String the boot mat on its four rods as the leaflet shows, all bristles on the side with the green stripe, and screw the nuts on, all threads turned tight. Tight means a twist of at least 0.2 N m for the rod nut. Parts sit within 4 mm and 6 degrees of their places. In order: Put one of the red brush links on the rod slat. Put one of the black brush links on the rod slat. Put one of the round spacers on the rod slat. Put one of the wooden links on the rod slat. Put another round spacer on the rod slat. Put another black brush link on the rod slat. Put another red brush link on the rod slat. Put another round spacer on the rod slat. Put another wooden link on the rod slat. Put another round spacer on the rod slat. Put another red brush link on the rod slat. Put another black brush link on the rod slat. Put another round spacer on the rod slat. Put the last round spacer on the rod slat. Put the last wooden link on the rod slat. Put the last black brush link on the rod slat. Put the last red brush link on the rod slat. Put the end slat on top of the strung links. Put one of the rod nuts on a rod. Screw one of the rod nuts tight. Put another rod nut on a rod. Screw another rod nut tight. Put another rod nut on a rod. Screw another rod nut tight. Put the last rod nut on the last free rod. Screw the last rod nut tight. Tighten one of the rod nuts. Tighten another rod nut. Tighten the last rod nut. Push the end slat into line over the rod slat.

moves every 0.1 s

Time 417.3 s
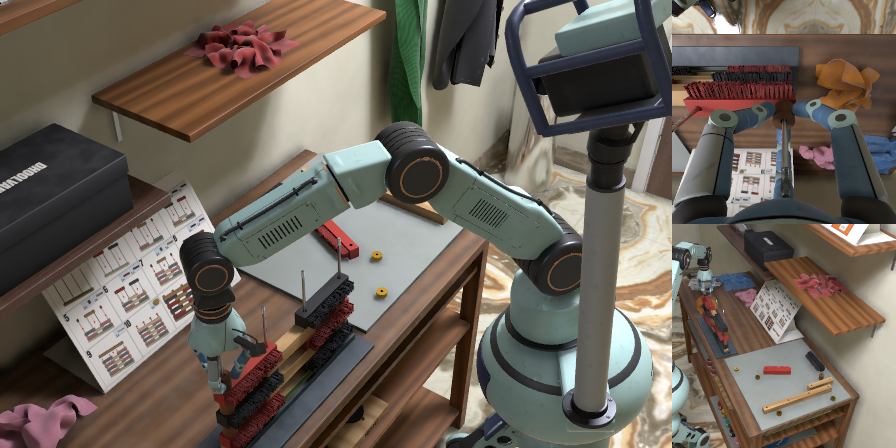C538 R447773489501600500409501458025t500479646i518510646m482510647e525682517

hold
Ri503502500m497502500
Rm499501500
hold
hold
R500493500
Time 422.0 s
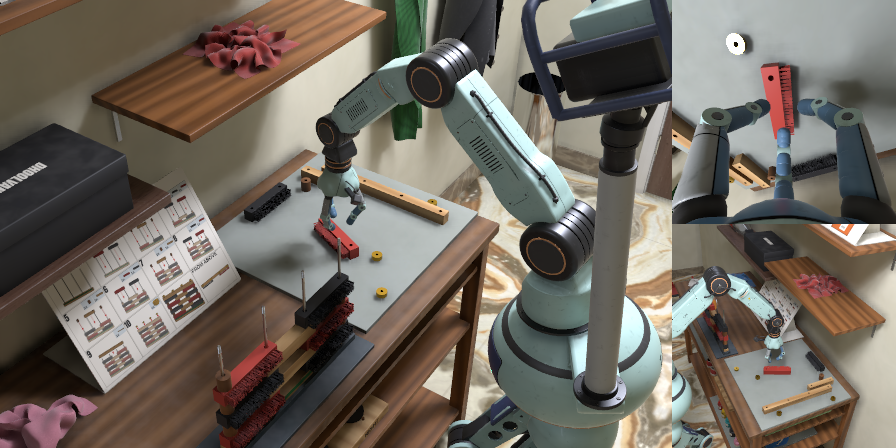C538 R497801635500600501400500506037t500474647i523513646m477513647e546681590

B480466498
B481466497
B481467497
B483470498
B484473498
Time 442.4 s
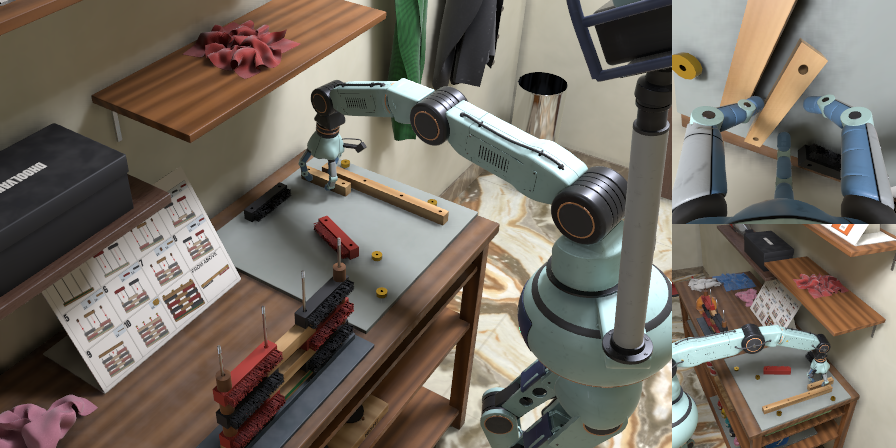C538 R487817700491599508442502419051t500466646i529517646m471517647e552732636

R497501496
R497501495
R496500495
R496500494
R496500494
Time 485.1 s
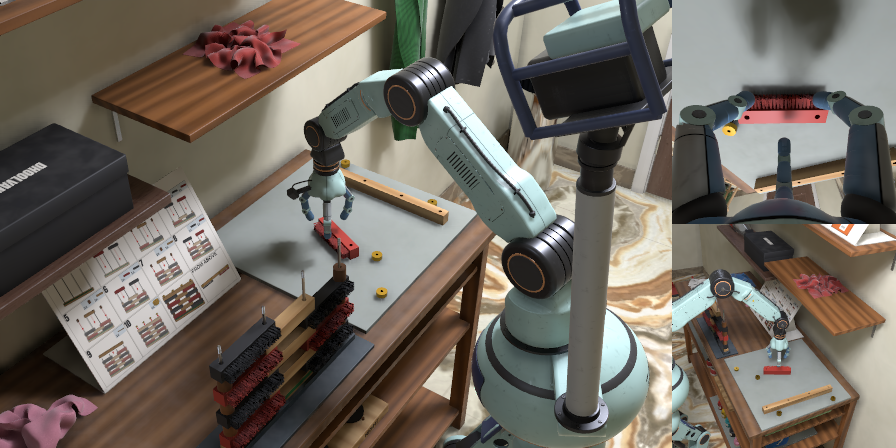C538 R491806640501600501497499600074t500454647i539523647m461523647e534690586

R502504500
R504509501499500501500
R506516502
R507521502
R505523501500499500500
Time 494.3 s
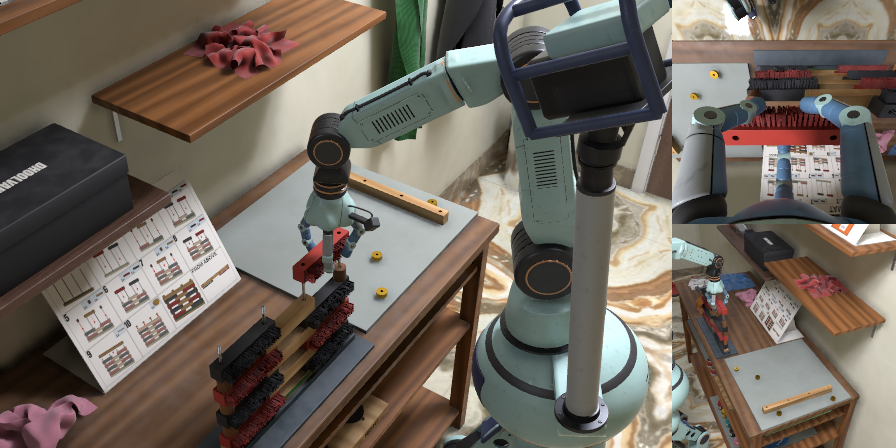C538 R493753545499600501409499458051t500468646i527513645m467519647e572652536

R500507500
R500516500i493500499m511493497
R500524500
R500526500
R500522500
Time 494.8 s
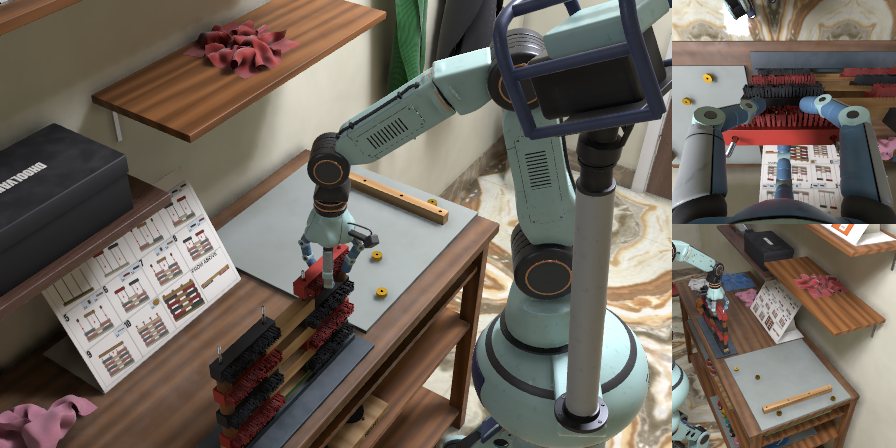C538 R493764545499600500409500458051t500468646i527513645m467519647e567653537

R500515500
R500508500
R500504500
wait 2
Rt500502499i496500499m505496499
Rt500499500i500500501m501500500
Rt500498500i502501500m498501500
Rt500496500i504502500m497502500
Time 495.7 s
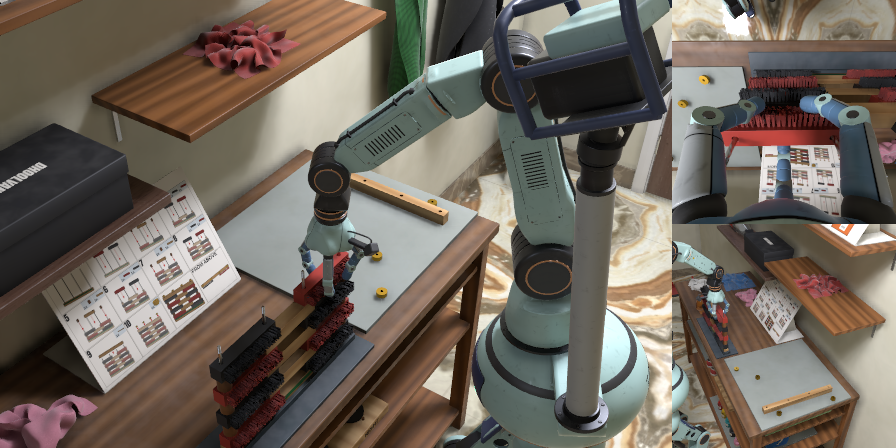C538 R493767545499600501409499458054t500467646i528513646m465520647e565654537

Rt500490500i510507500m493504500
Rt500488501i509507501m493504500
Rt500493501i507506501m498502500
Rt500498500m501499499
Ri501502500m503499500
Rm502499500
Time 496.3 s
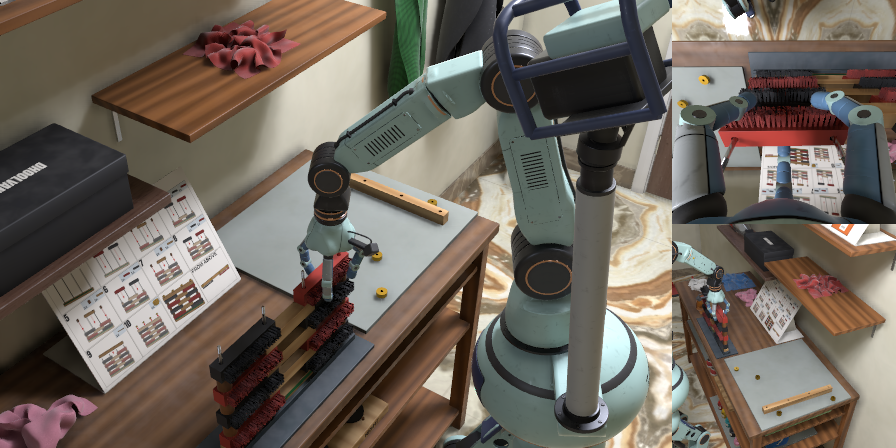C538 R493767545499600500409499458071t500457646i538521647m462522647e564654537

hold
hold
R500493500
R500483500
R501469501
R502458503500502500500
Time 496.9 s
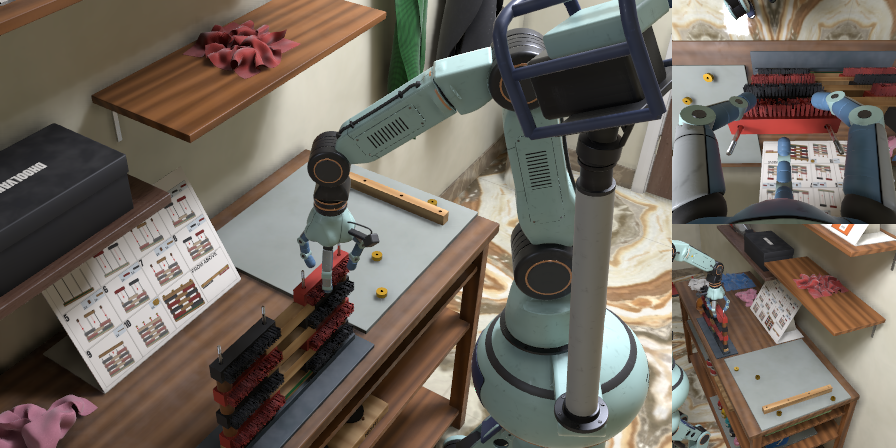C538 R493762545499600501409499458071t500457646i538522647m462522647e569653537

R506457512500507500500
R511464523500512499500t500506500i495497500m505497500
R516478536500519499500t500501500i498499500m502498500
R521493547500526500500t500505500i493496499m507496499
R523506552500529500500t500505500i496498500m504497500
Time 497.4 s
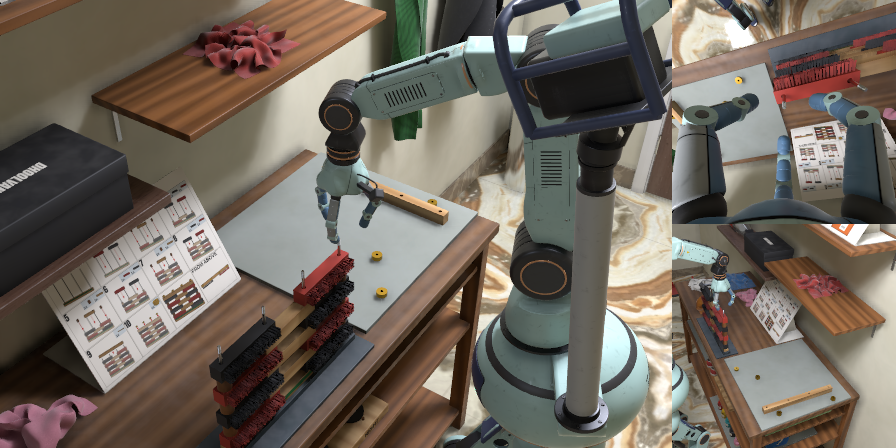C538 R500744561499600500401499487064t500459646i535520646m465520647e579651535

R524514552500529499500t500505500i496498500m504498500
R524521553501530499500t500505500i496498500m504498500
R522524551501529500500t500502500i498499500
R522527550501529500500t500505499i493496498m507496498
R523530551501530499500t500501500i498499500m502499500
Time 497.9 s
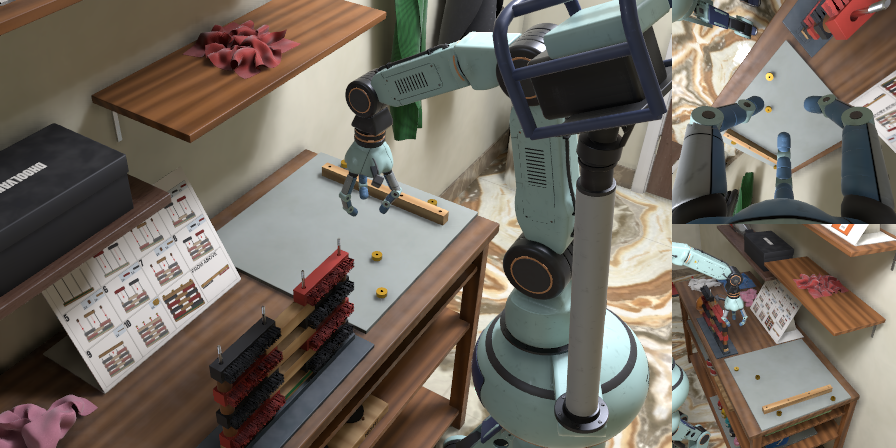C538 R513755589499600500409499542050t500466646i529517646m472516646e573652540

R522531549500529499500t500505499i494497499m505497499
R521531549500529500500t500499501i502501501m498501501
R522531549501530500500
R522532549501530499500
R522532549501530499500
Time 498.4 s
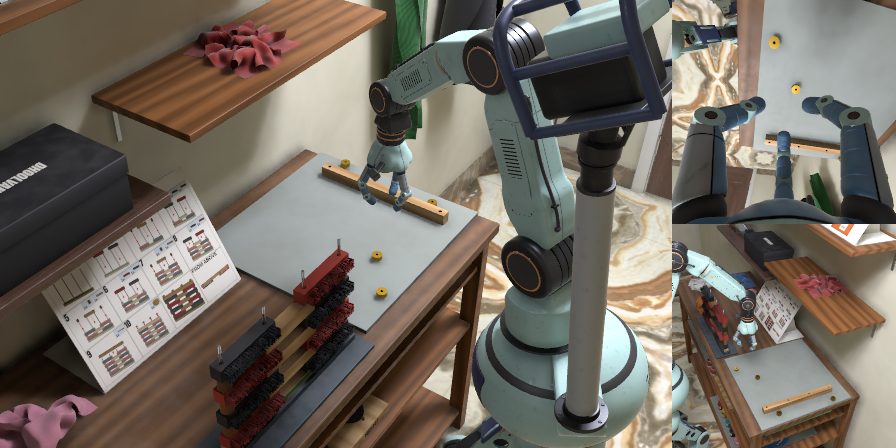C538 R525771616500600499446501584048t500467647i528516646m472516646e563657557

R522532549501530500500
R522531549501529500500
R522530550501529499500
R522530550501530499500
R522530551501530500500
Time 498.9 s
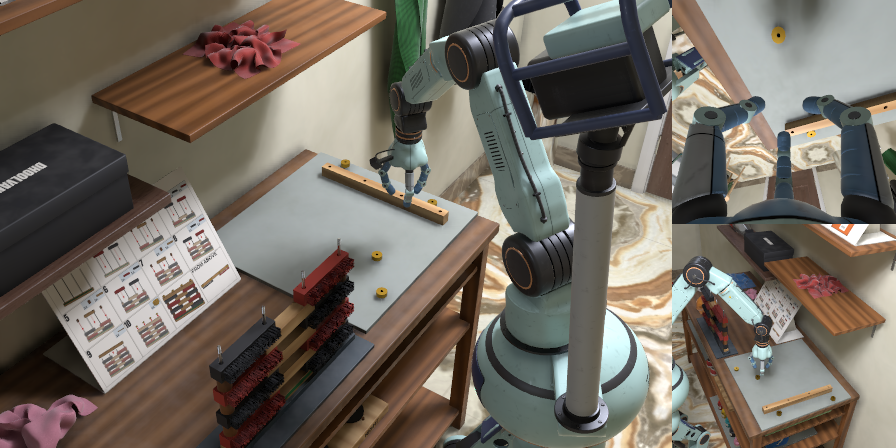C538 R537788643500600499499501600049t500467647i528516646m472516646e559669580

R523529551501530500500
R523528550501530500500
R521526547501528500500
R518524542501524500500
R513518530501517499500
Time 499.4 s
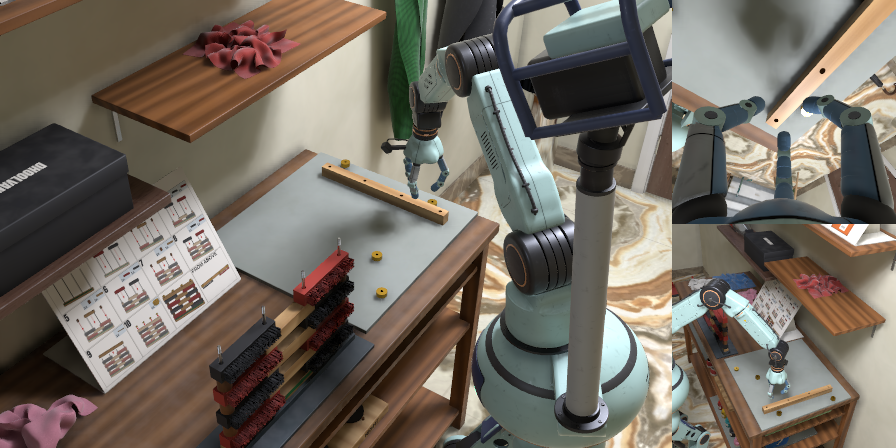C538 R549802669500600499550501586049t500467647i528516646m472516646e562685602

R508511517501510499500
R503505508501505500500
hold
hold
hold
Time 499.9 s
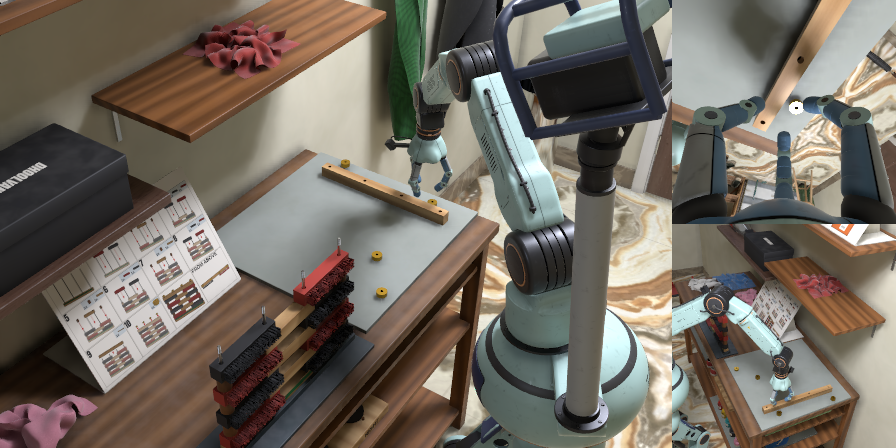C538 R551805674500600500559500581049t500467647i528516646m472516646e563689605

hold
hold
hold
R499504499t500499500i501501500m499501500
R499509499
R499517499
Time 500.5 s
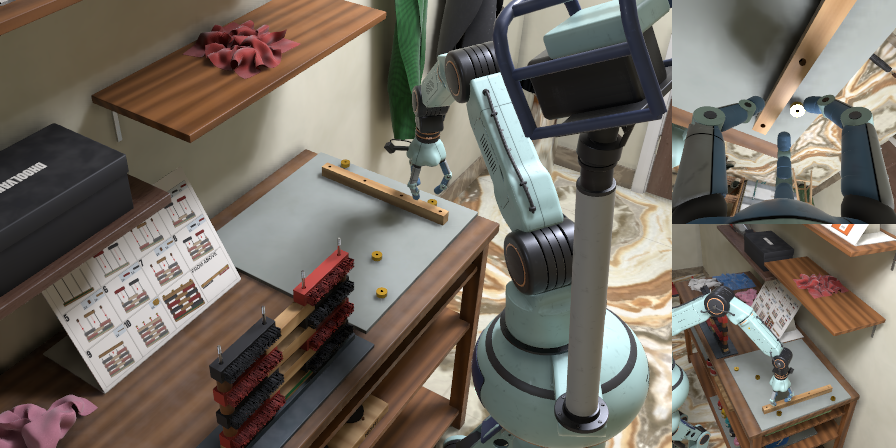C538 R551806673500600500559500581051t500466647i529517646m471517646e563690606

R499523499
R499524499
R499521500
R500515500
R500509500
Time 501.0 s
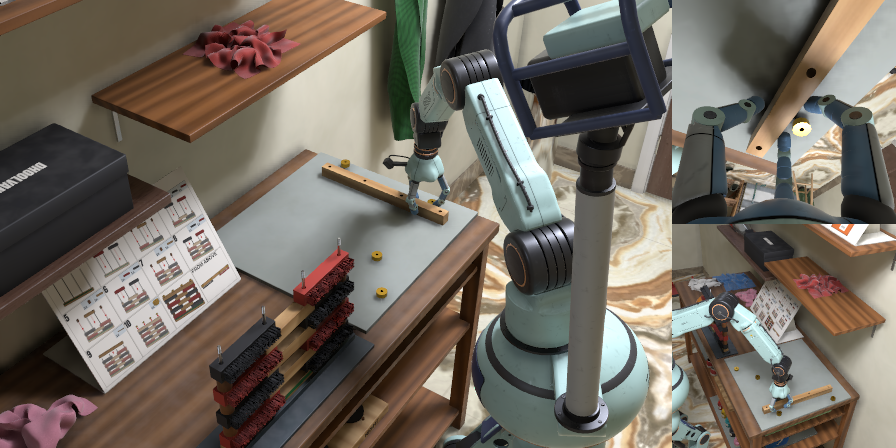C538 R550818673500600500558500581052t500466647i529517646m471517646e562696610

hold
hold
hold
hold
Rt500512500i490494500m510494500
hold
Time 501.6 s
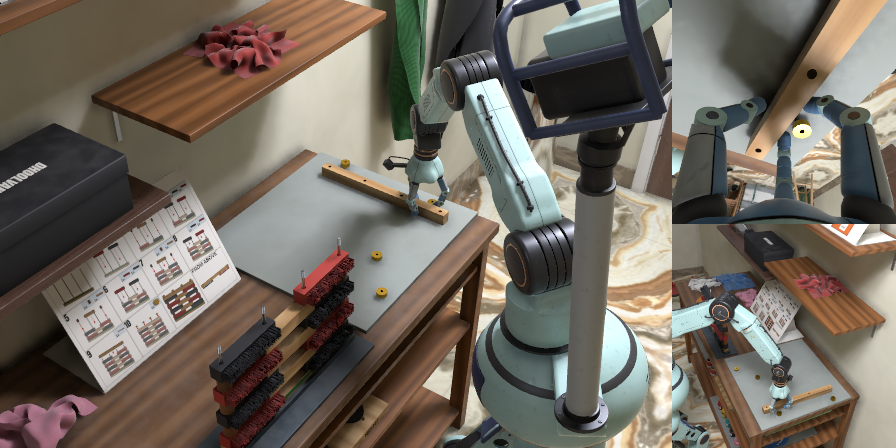C538 R550819673500600500558500581042t500472647i526515647m475515647e561697610

Rt500503500i498499500m502499500
Rt500504498i495497498m505497498
Rt500508496i492494496m508494496
Ri491494496m509494496
Rt500509497
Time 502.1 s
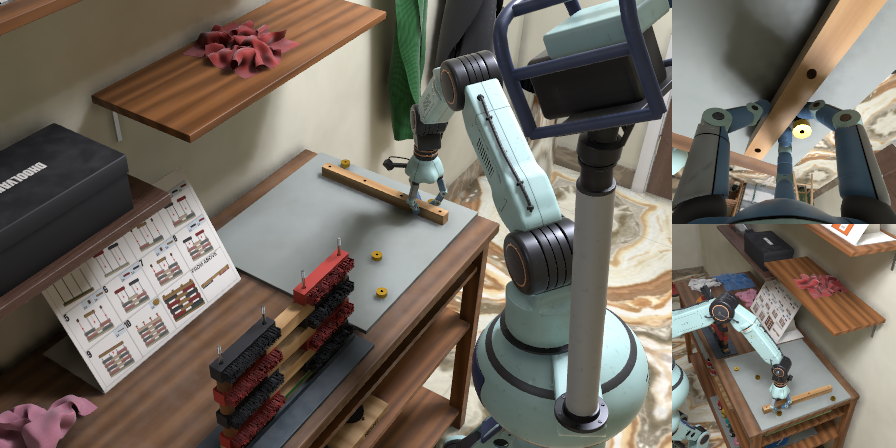C538 R550819673500600500559500581030t500475646i518513645m482512645e561697610

Ri496495498m504495498
Ri498495499
Ri498494499m502494499
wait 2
R500493500
R500483498
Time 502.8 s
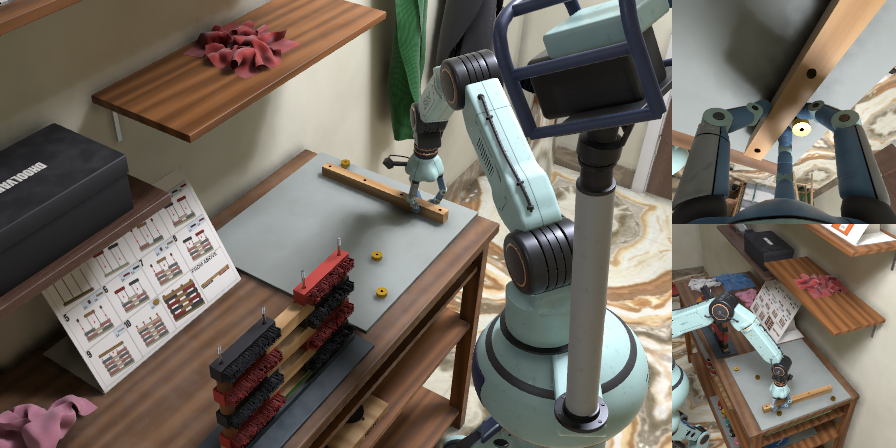C538 R550817673500600500559500581029t500475646i518513645m482512645e562696610

R497470493500498500500i499493498m502494498
R494460486500495500500
R490455475500491500500m501494499
R485454466500488500500
R482457459499486500500i500492499m499496500
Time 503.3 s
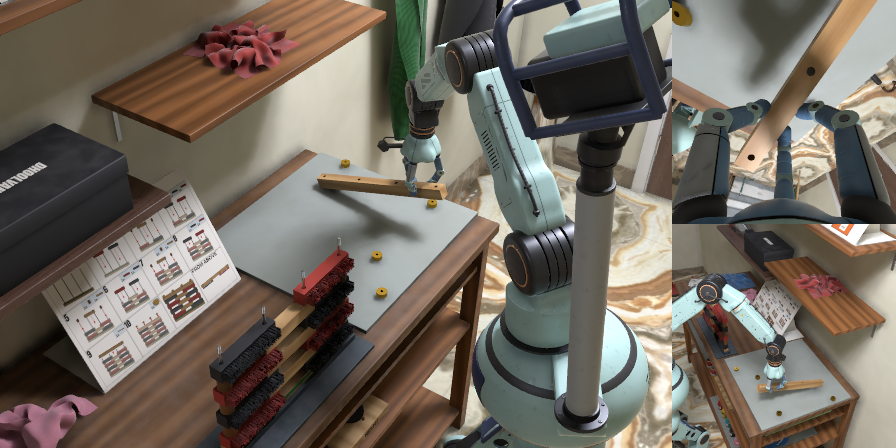C538 R545794661500600501546499589029t500474647i517513645m483510644e561680596

R481460456499485500500
R481462454499485500500
R480464452499486500500
R479466451499486500500
R479467451499485500500
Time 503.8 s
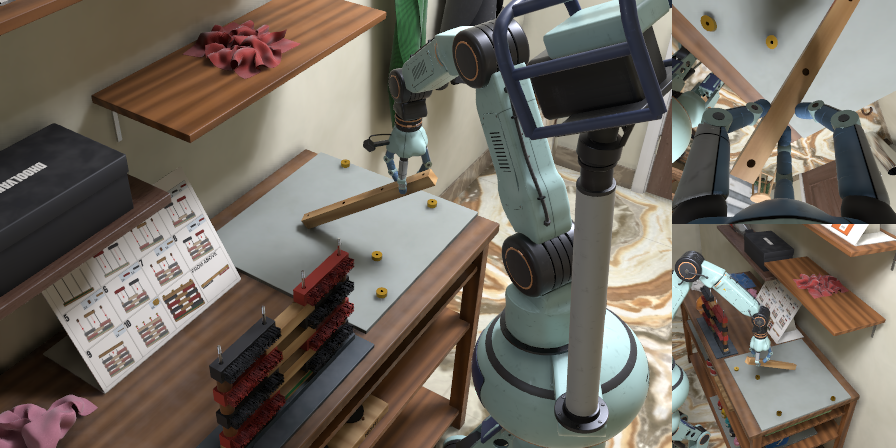C538 R534774635501600501520499598029t500474647i518512646m483510645e562663571

R479468450499485501500
R479470450499486501500
R478471448499485500500
R477472447499485500500
R478474448499486500500t500510497i494498498m504493498
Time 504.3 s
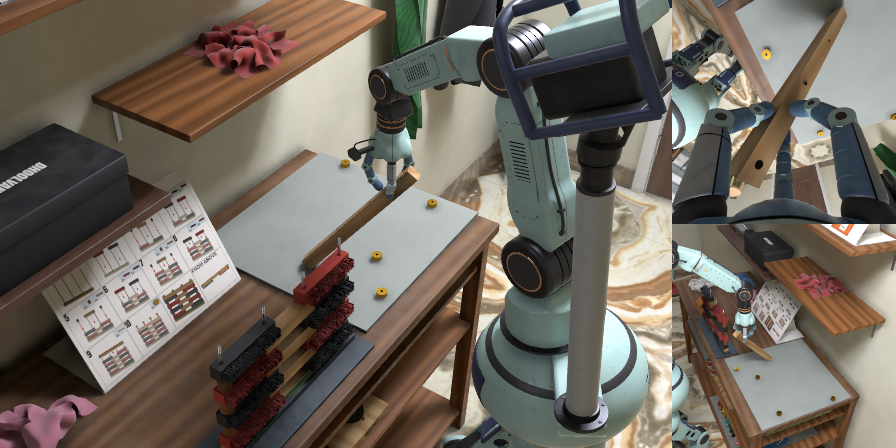C538 R524760610500600501495499600026t500478646i518506644m480511646e569654548

R478475447499485500500m507492497
R478477446498485500500
R477477445498485500500i497500499m510493496
R477479446499486500500
R477480445499486501500
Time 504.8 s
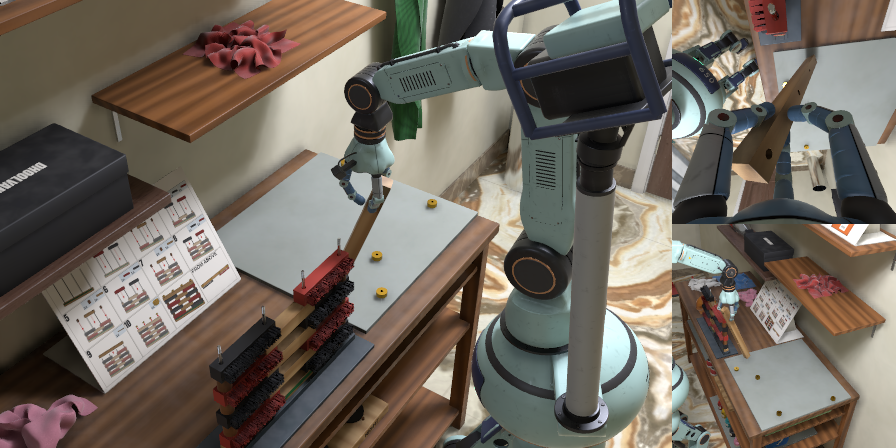C538 R512747580501600501468499595022t500480646i512507643m479511646e579651535

R477482444498486501500
R476484443498485500500
R476486443499485500500
R476488442499486500500
R477490442498486500500
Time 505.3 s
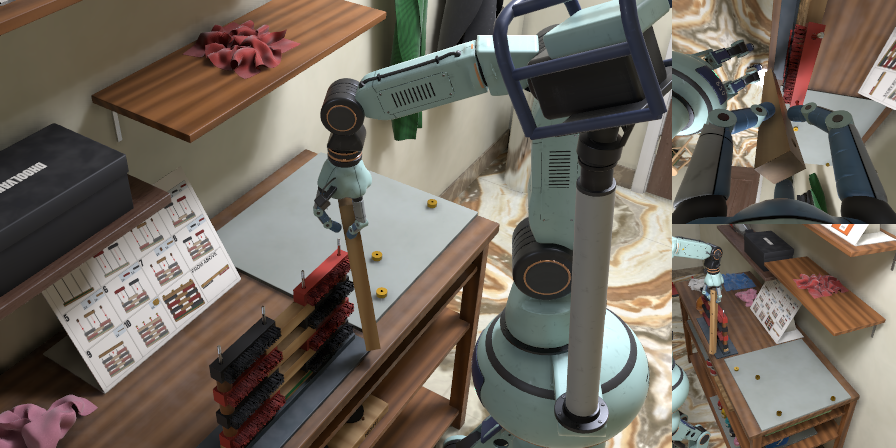C538 R500739549500600501443499582021t500480646i512507643m481512646e582651535

R477493441498485500500
R476496441499485500500
R477498442499486500500
R479500445499487500500
R481502451499488500500
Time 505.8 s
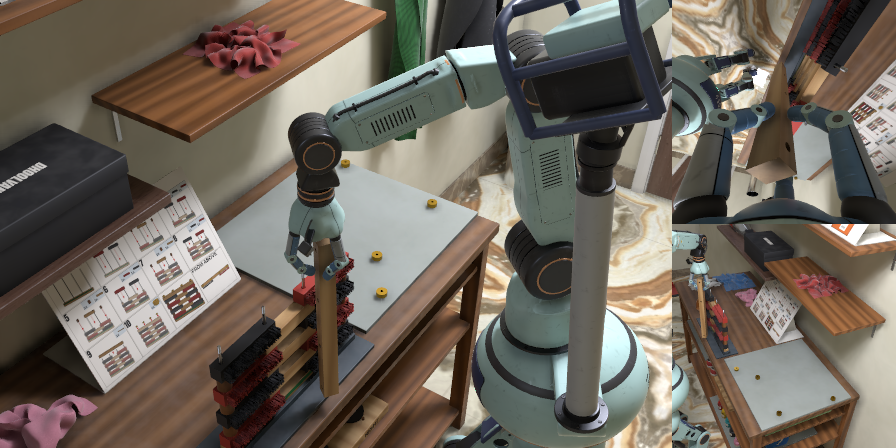C538 R487737515501600501422500563021t500480646i511507643m481512646e571652534

R486502464499492500500
R491502477499495501500
R496501489499497501500t500505498m508493496
R499500497499499500500
hold
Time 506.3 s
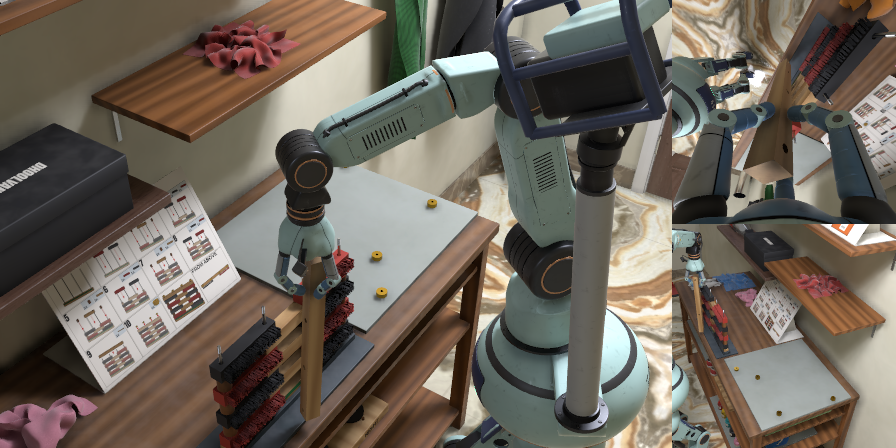C538 R484738507500600500418500557021t500480646i511507643m482512646e565654532

hold
hold
hold
hold
R498501503
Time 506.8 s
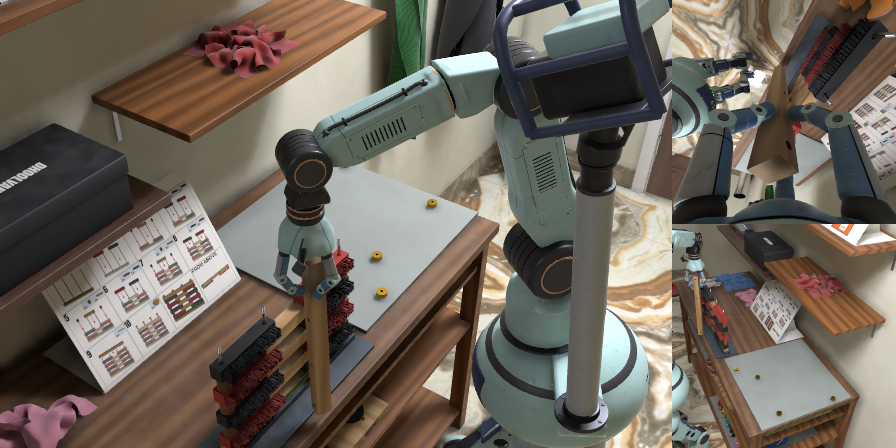C538 R484738507500600500418500557021t500479646i511507643m482512646e565654532

R494502508
R489505515499500500500
R485507520
R483508524500499500500
R482510525500499500500
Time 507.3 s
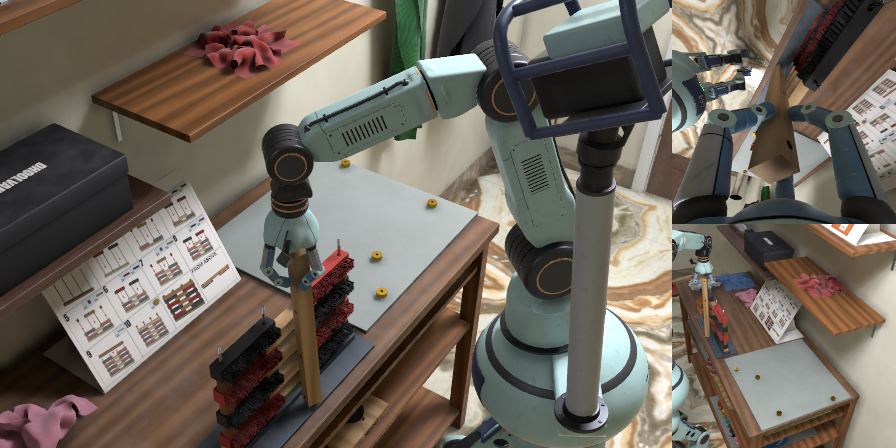C538 R477742517501600499417501556021t500479646i511507643m482512646e560655532

R483510524
R485510521500500501500m508492495
R489510515
R494511508500499500500
R497510503m505491497
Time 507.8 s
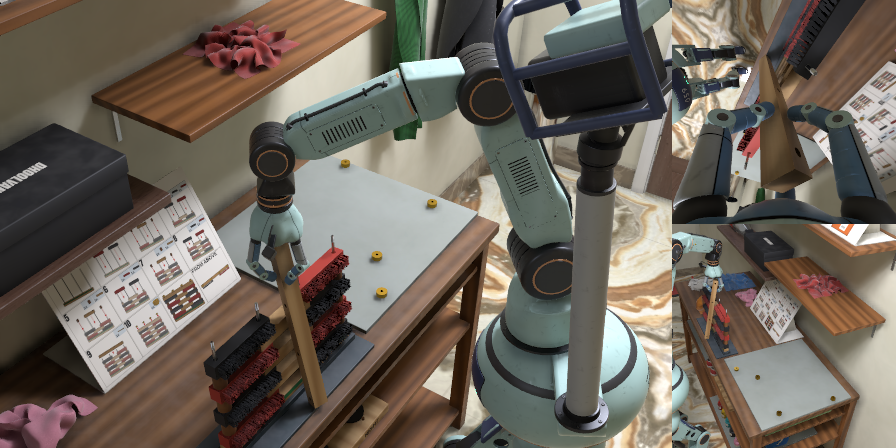C538 R471747525500600498417502556020t500479646i511507643m484513645e554658533

R499508500
hold
hold
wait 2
Rm504489497
hold
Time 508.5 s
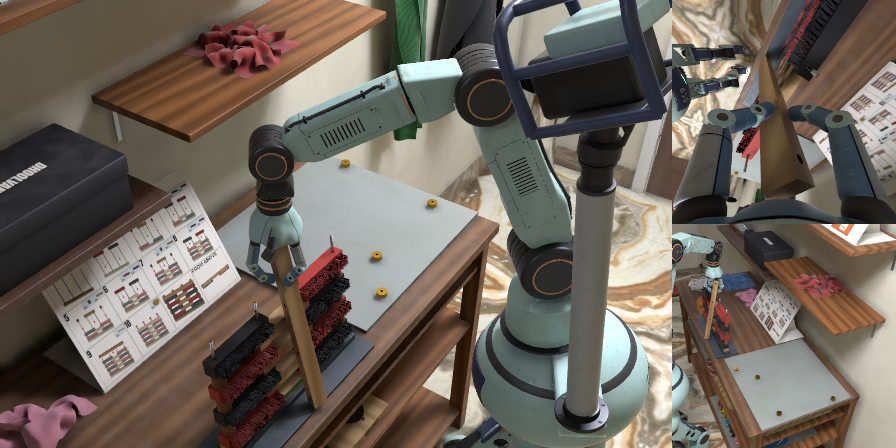C538 R470748525500600498417501555020t500479646i511507643m484513645e553658533

hold
R501504499
R501505499
R501506499500501501500
R501507499
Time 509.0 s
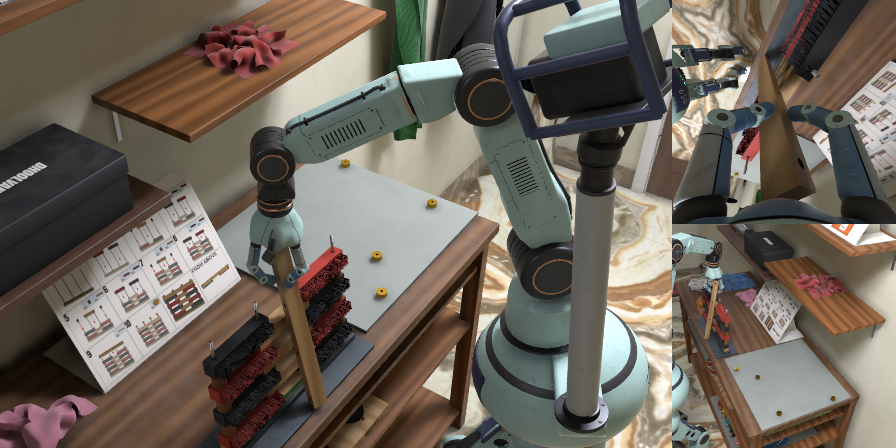C538 R471749525499600498417501556021t500479646i511507643m483513645e553658533

R501507499
R501507499
R500507499
R500507499
R500507499
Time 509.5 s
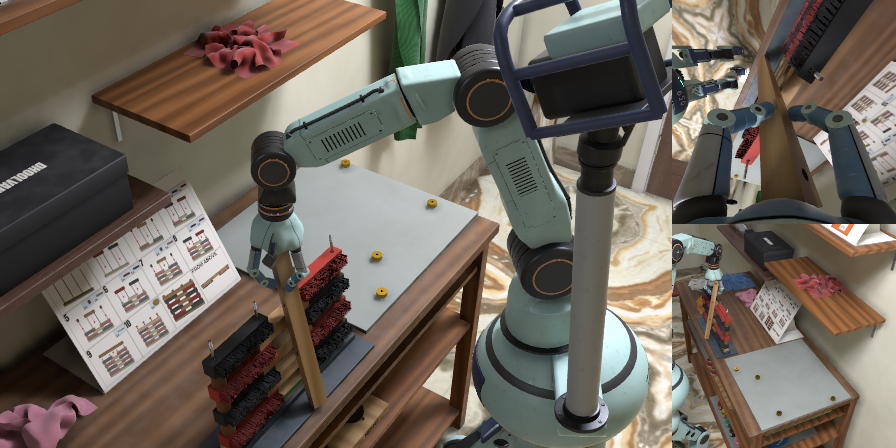C538 R471751525500600498417501556021t500479646i511507643m483512645e553658533

hold
hold
R500500500
hold
R500500499m504490497
hold
